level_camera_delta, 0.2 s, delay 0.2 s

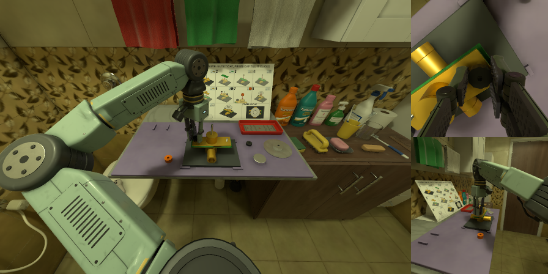R -36 335 398, 0 100 0, -80 0 60, 25. Base. Camera 439, 0 65 76, 100 0 0

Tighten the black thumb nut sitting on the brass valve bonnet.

R500500500500499500485
